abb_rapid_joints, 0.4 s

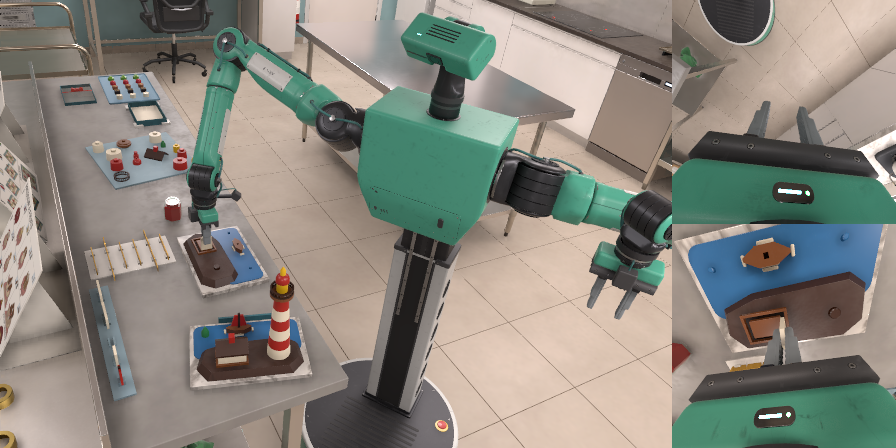R joints 39 110 -91 121 -104 38 -127, 220 -578 82, 1 1 -100, 57 82 1, 5. L joints 106 100 -78 134 -71 111 -143, 306 450 411, 0 -2 -100, 1 100 -2, 40. Torso joints 809. Base. Camera 1270 295 1085, -76 -33 -56, -46 88 10
T_ROB_R: MoveAbsJ [38.6,110.2,-91.3,121.5,-104.1,38.2,-127.3], vmax, fine, tool0;
T_ROB_R: g_MoveTo 5.0;
T_ROB_L: MoveAbsJ [105.8,99.8,-78.2,134.3,-71.0,110.6,-142.7], vmax, fine, tool0;
T_ROB_L: g_MoveTo 39.9;
Set_torso [809.4];
Set_base [0.0,0.0,0.0];

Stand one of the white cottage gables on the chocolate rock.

T_ROB_R: MoveAbsJ [38.3,109.2,-91.8,120.9,-105.3,37.6,-126.2], vmax, fine, tool0;
T_ROB_R: g_MoveTo 0.2;
Set_base [0.1,0.2,0.0];
